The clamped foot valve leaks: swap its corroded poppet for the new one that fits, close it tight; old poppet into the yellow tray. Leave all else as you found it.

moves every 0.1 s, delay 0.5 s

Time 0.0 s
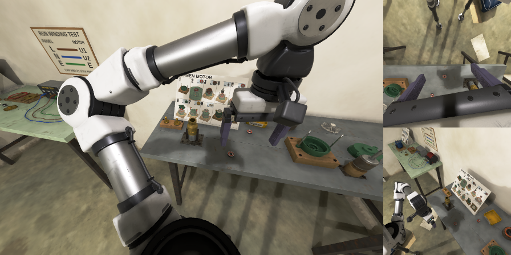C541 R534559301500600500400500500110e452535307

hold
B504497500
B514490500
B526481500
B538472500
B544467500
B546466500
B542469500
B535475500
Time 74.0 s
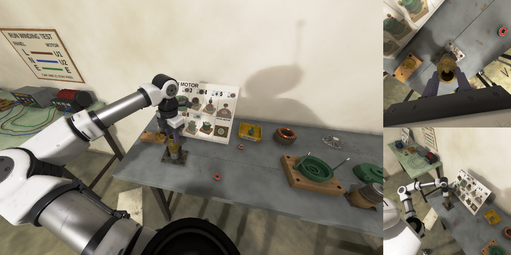C541 R481601345501600501564500423038e420559281

R499501501500561501500e501494499
R499501501500562501500e500501501
R499501501500562501500e500499500
R499501501500561501500e501499501
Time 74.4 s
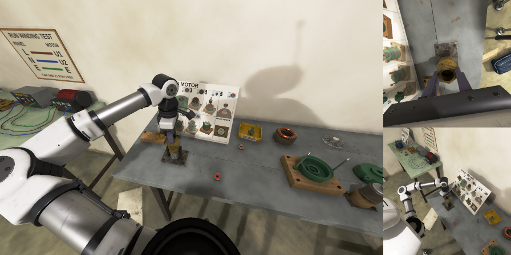C541 R481601345501600500479500402038e420560281

R499501501500561501500
R499501501500557501513
R499501501500537501500
hold
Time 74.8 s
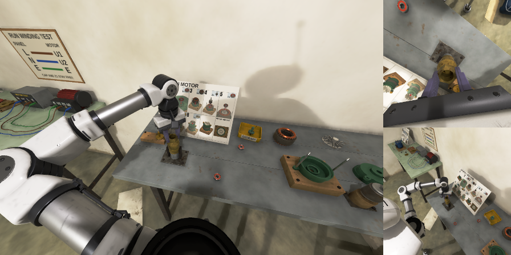C541 R481602345501600500411501455038e420559281

hold
R501499500500496500500
R501499500501476500500
R500500500501454500500
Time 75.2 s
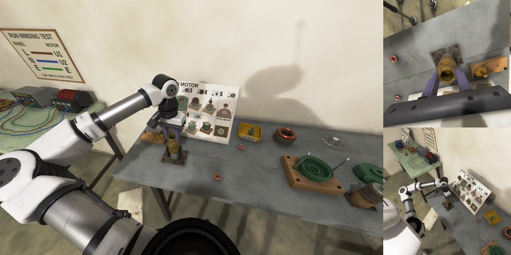C541 R481601345501600500408501539038e420562282

R500500500500443500500
R500500500500441500500e503477492
R499500500500440500500
R499500500500440500500
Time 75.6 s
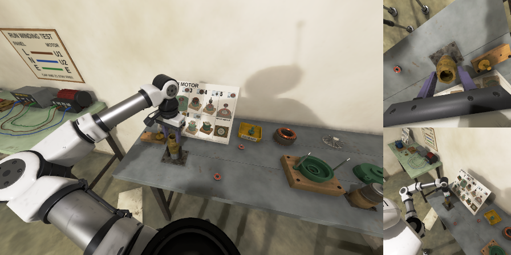C541 R480602345500600500413500549051e420563283

R500500500501440500500e503485494
R500500500501440500500e502491496
R500500500501440500500e500498498
R500500500500440499500e500500500
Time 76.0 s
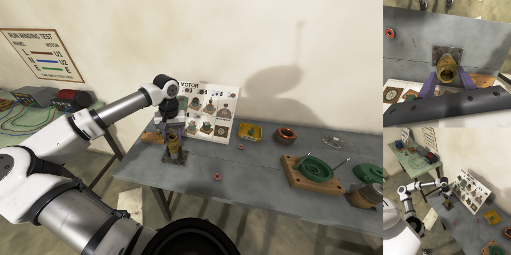C541 R481602346500600500401500487051e421556280

R500500500500441499500e500500500
R500500500500441500500e499500499
R500500500501440500500e499504501
R500500500501440500500e500500500
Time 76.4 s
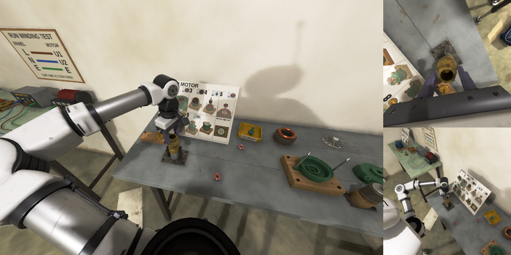C541 R480602346499600500446500416051e422549278

R500500500500440500500e500501500
R500500499500440500500e501498500
R500500500500440500500e500501500
R500500500500441500500e500498499
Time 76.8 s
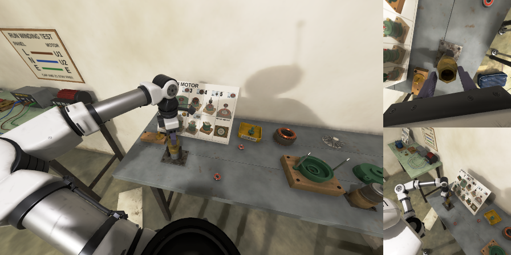C541 R480602346500600500540500408051e422549278

R500500500501441500500e499504501
R500500500501440501500e500498499
R500500500500440500500e500502501
R500499500500440500500e501497499
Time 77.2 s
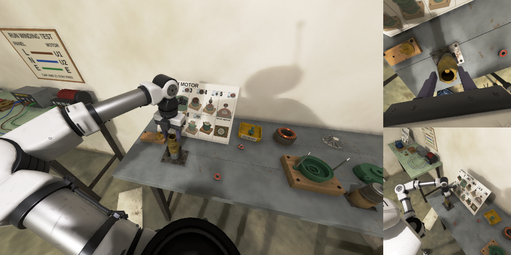C541 R480602345500600500596500472051e422549278

R500500500500440500500e499502501
R500500500500444500460
R500501500500465500460e501496498
R500500500500487500460
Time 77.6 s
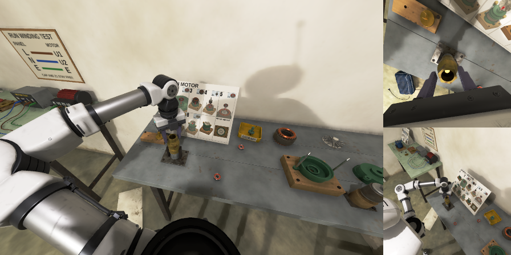C541 R480602345500600500583500556051e422549277

R500500500500498500500
R500500500500500500462
hold
hold
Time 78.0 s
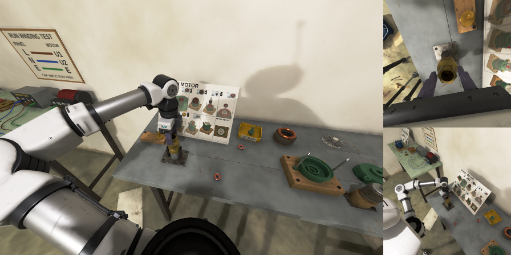C541 R481602345500600500513500599051e422549277

hold
R500500500500517500500
R500500500500535500500
R500500500500549500500
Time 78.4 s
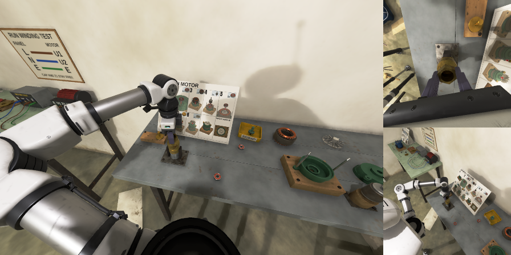C541 R480601345500600500501500600038e422548277

R501500500500557500500
R501500500500561500500e496524509
R500500500500561500500e498513505
R500500500500561500500e499506502
R500500499500561500500e500503501
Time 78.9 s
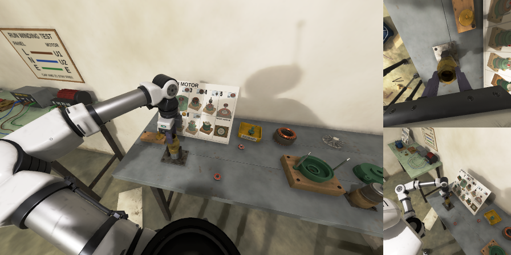C541 R480601345500600500525500597038e422550278

R500500499499562500500e500499500
R500500499499562500500e500499500
R499500499499561501500e501497500
R499500499499561501500
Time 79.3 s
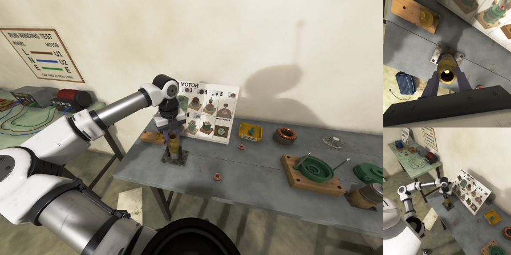C541 R481602346500600500589500545038e420558281

R499500499499561501500e501497500
R499500500499562501500e500498500
R498500500499561501500e501494499
R498500500499561501500e500500501
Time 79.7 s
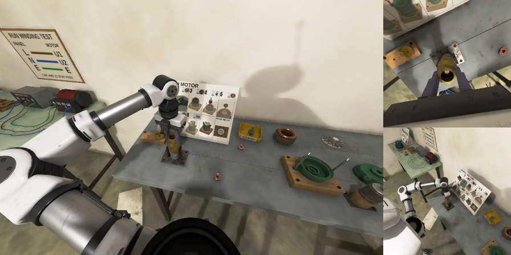C541 R481602346500600500585500448038e420559281

R498500500500561501500e501497500
R498500501500562501500e501500501
R498500501500561501500e501500501
R498500501500561501500e501499501
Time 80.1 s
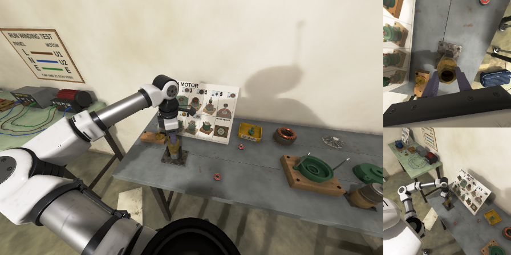C541 R481602345501600500513500401038e420559281

R499500501500561501500e501496500
R499500501500561501500e501496500
R499500502500561501500
R499500502500558501513
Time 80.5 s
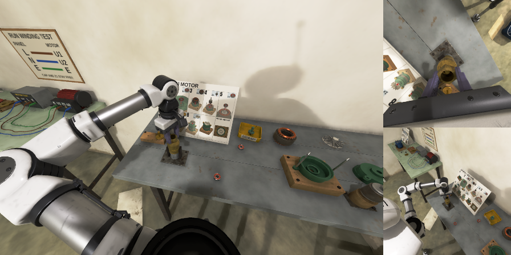C541 R481602345501600500430501428038e420559281

R499499502500537501500
R500499502500514501500
hold
R500500500
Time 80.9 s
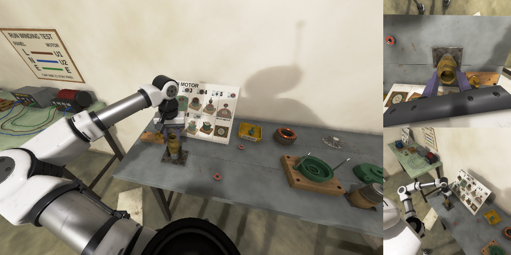C541 R481602345501600500400501498038e420559281

hold
R500500500500496500500
R500500500501476500500
R500500500501454500500e502481493
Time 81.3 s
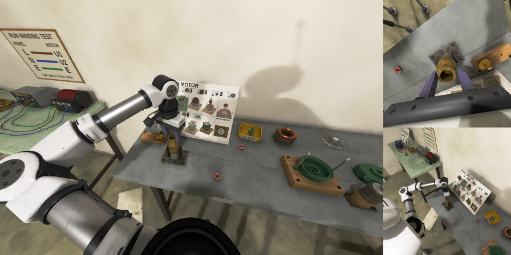C541 R480602346500600500414500551051e420564282

R500500500500442500500
R500500500500440500500
R500500500500440500500
R500500500501440500500
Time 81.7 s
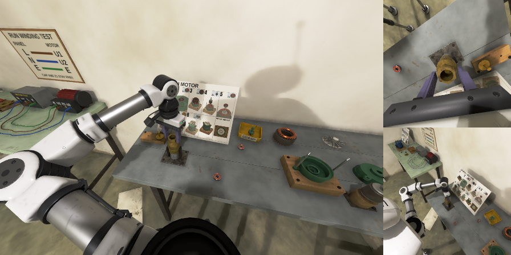C541 R480602346500600500411500546051e420563282

R500500500501440500500e502489495
R500500500501441500500e501494497
R500500500500441499500e500499499
R499500500500440499500e500499499
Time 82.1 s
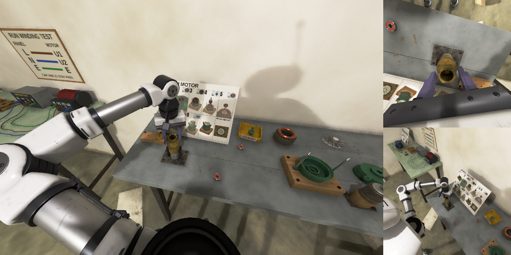C541 R481602345500600500406500465051e421555280

R499500500501440500500e498505500
R500500500501440500500e500499499
R501500500500440500500e500502502
R500499500500440500500e501497499
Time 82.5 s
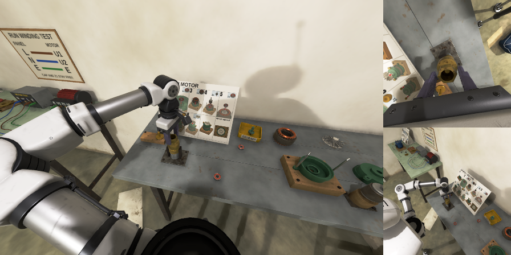C541 R481602346499600500456500410051e422549278

R500500500500441500500e499502500
R500500500501441500500e500497498
R500500500501440500500e499502500
R500500499500440500500e500501500
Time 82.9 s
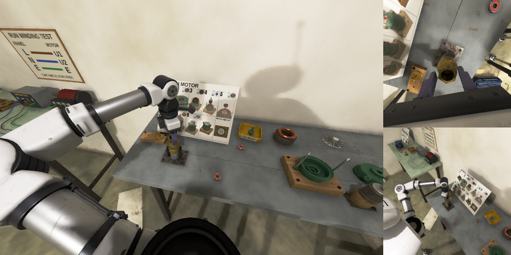C541 R480602346500600500550500414051e422550277

R500500500500440500500e499503501
R500500500500440500500e500499500
R500500500501440500500e500501500
R500500500501441500500e501498499
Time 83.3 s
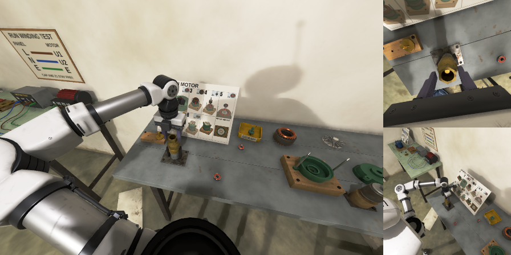C541 R481602346500600500598500483051e422549278

R500500500500441500500e500500500
R500500500500444500460
R500500500500464500460e502493498
R500500500500486500460
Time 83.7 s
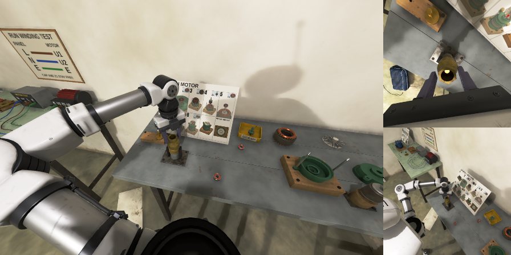C541 R481602345500600500576500565051e422550278

R500500500500498500460
R500500500500500500490
R500500500500501500490
R500500500500501500490
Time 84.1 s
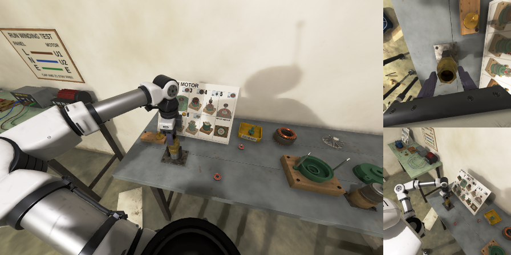C541 R481602345500600500505500600051e422548277

hold
R500500500500500500500
hold
hold
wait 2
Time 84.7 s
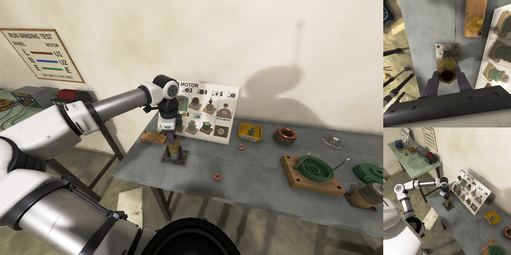C541 R481602345500600500501500600038e422547277

R500500500500514500500
R500500500500529500500
R500501500500544500500
R500501500500554500500
R500501500499558500500e496523509
R500501500499559500500
R500501500499560500500e499509504
R500501500499560500500
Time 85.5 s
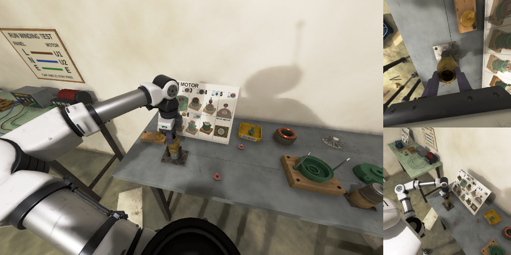C541 R481602345500600500528500596038e422549278

R500501500499559501500e501496500
R499501500499559501500e501496500
R499501500499559501500e500499500
R499501500499560501500e500499500
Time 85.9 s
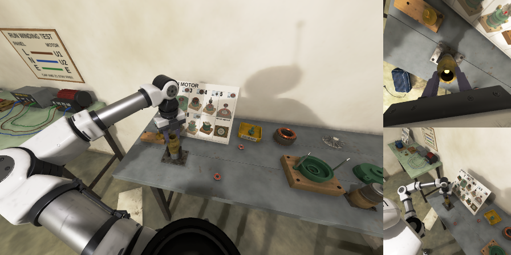C541 R481602346500600500591500542038e420558281

R499501500499560501500
R499501500500559501500e501498500
R499501500500559501500
R499501500500560501500e501495499
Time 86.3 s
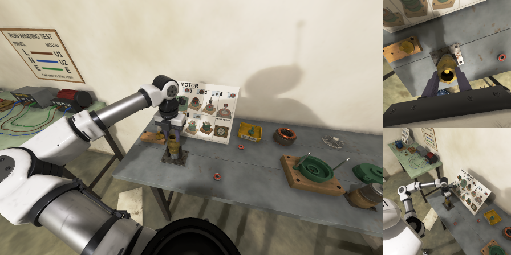C541 R481602346501600500595500468038e420559281

R499501500500560501500
R498501500500557501500e501497500
R498501501500547501500e501493498
R499500501500536501500
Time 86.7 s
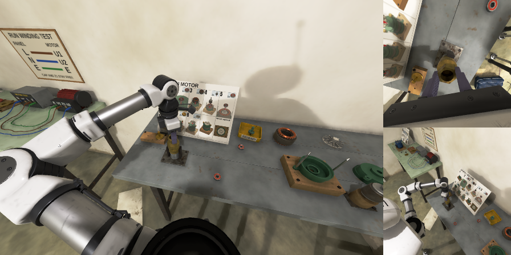C541 R481602345501600500527500404038e420559281

R499500501500525501500
R499500501500518501500
R499500501500513501500
R499500501500510501500
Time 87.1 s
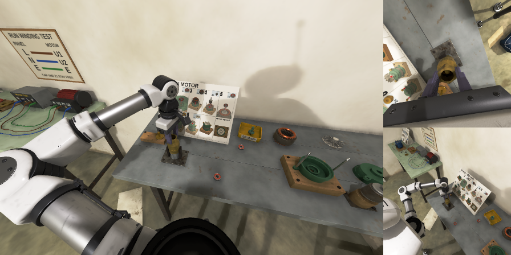C541 R481602345501600500446500416038e420560281

R499500501500507501500
R499500501500504501500
R499500501500503501500
R499500501500503501500
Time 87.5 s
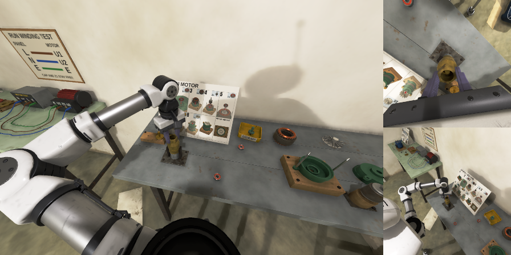C541 R481602345501600500422501438038e420560281

R499500501500504501500
R500500500500500500500
hold
hold
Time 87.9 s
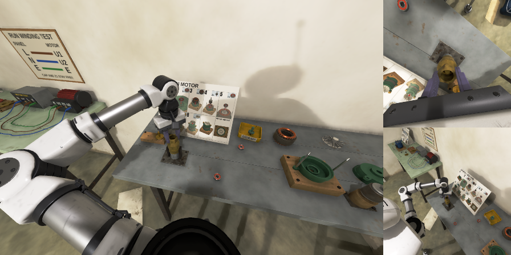C541 R481602345501600500417501444038e420561281

hold
hold
R500500500500500500515
hold
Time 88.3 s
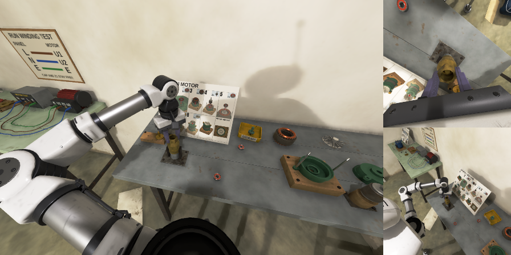C541 R481602345501600500417500444038e420561281

hold
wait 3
R500497500500500500527
R500490500
R500479500e504482497
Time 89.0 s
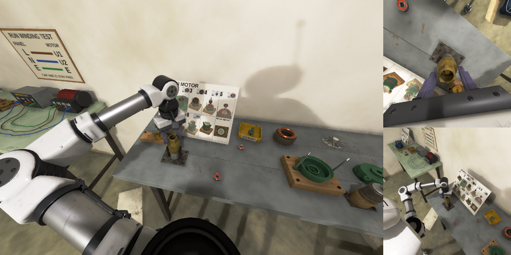C541 R481602345501600500417500444053e420561281

R500464500e508465493
R499454500e510464494
R500454500
R500464500
R500478501500500501500
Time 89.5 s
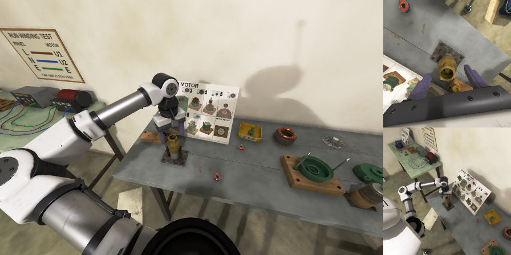C541 R481599345501600500417500444080e420560281

R500490500
hold
R500499500
hold
